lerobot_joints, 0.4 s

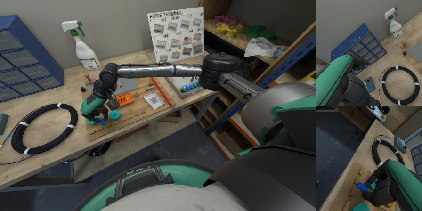R joints 76 18 -87 96 88 -54 -23, 368 140 957, -1 2 -100, -11 99 2, 3, tips 15 32 125, 16 56 126, 6 44 68, -10 41 61, -21 40 55. L joints 94 86 -42 117 89 -105 37, 361 379 1301, 0 -1 -100, -99 -16 0, 96, tips 15 12 123, 21 -106 124, 4 -106 125, -13 -107 122, -28 -104 102. Torso joints 319. Base. Head -18 52. Camera 95 -22 1364, 54 -19 -82, -30 -95 2
{"right_j1.pos": 76.0, "right_j2.pos": 17.8, "right_j3.pos": -86.5, "right_j4.pos": 96.4, "right_j5.pos": 87.9, "right_j6.pos": -54.0, "right_j7.pos": -23.1, "right_grip.pos": 3, "right_thumb_x.pos": 15.1, "right_thumb_y.pos": 32.0, "right_thumb_z.pos": 124.9, "right_index_x.pos": 16.4, "right_index_y.pos": 56.0, "right_index_z.pos": 125.6, "right_middle_x.pos": 6.4, "right_middle_y.pos": 43.6, "right_middle_z.pos": 68.2, "right_ring_x.pos": -10.2, "right_ring_y.pos": 40.8, "right_ring_z.pos": 60.6, "right_little_x.pos": -21.5, "right_little_y.pos": 40.2, "right_little_z.pos": 54.9, "left_j1.pos": 94.5, "left_j2.pos": 86.2, "left_j3.pos": -41.8, "left_j4.pos": 116.7, "left_j5.pos": 89.0, "left_j6.pos": -105.1, "left_j7.pos": 36.6, "left_grip.pos": 100, "left_thumb_x.pos": 15.1, "left_thumb_y.pos": 12.0, "left_thumb_z.pos": 123.1, "left_index_x.pos": 21.1, "left_index_y.pos": -105.7, "left_index_z.pos": 124.2, "left_middle_x.pos": 4.0, "left_middle_y.pos": -106.2, "left_middle_z.pos": 125.3, "left_ring_x.pos": -12.5, "left_ring_y.pos": -106.9, "left_ring_z.pos": 121.5, "left_little_x.pos": -28.1, "left_little_y.pos": -104.4, "left_little_z.pos": 102.2, "t1.pos": 318.8, "forward.pos": 0.0, "left.pos": 0.0, "turn_left.pos": 0.0, "pan.pos": -17.6, "tilt.pos": 51.9}

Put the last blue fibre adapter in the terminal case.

{"right_j1.pos": 73.9, "right_j2.pos": 31.5, "right_j3.pos": -82.6, "right_j4.pos": 97.8, "right_j5.pos": 97.8, "right_j6.pos": -56.6, "right_j7.pos": -38.4, "right_grip.pos": 0, "right_thumb_x.pos": 16.1, "right_thumb_y.pos": 41.2, "right_thumb_z.pos": 122.6, "right_index_x.pos": 17.6, "right_index_y.pos": 46.8, "right_index_z.pos": 122.6, "right_middle_x.pos": 6.4, "right_middle_y.pos": 43.6, "right_middle_z.pos": 67.2, "right_ring_x.pos": -10.0, "right_ring_y.pos": 41.8, "right_ring_z.pos": 59.1, "right_little_x.pos": -20.7, "right_little_y.pos": 40.3, "right_little_z.pos": 54.3, "left_j1.pos": 94.4, "left_j2.pos": 86.3, "left_j3.pos": -41.9, "left_j4.pos": 116.8, "left_j5.pos": 89.0, "left_j6.pos": -104.9, "left_j7.pos": 36.6, "left_grip.pos": 100, "left_thumb_x.pos": 15.1, "left_thumb_y.pos": 12.0, "left_thumb_z.pos": 123.1, "left_index_x.pos": 21.1, "left_index_y.pos": -105.7, "left_index_z.pos": 124.2, "left_middle_x.pos": 4.0, "left_middle_y.pos": -106.2, "left_middle_z.pos": 125.3, "left_ring_x.pos": -12.5, "left_ring_y.pos": -106.9, "left_ring_z.pos": 121.5, "left_little_x.pos": -28.1, "left_little_y.pos": -104.4, "left_little_z.pos": 102.2, "t1.pos": 319.4, "forward.pos": 0.2, "left.pos": 0.0, "turn_left.pos": 0.0, "pan.pos": -17.6, "tilt.pos": 51.9}
